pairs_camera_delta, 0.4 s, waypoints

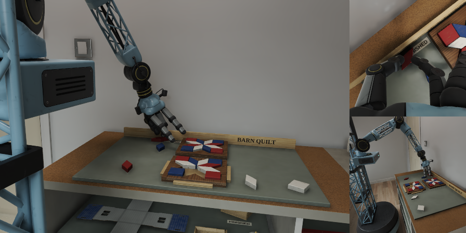R -65 63 1280, 29 85 45, 64 18 -75, 16, tips 0 -21 176, 30 125 157, 0 19 178, -30 125 157. Camera 391, 2 -98 -21

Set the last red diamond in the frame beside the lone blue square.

position x=+0 y=+8 z=+2 rotation rx=+0.0 ry=+0.6 rz=+0.1 grip=+1 thumb thumb_x=+0 thumb_y=+0 thumb_z=+0 index index_x=+0 index_y=+0 index_z=+0 middle middle_x=+0 middle_y=-1 middle_z=+0 ring ring_x=+0 ring_y=+0 ring_z=+0
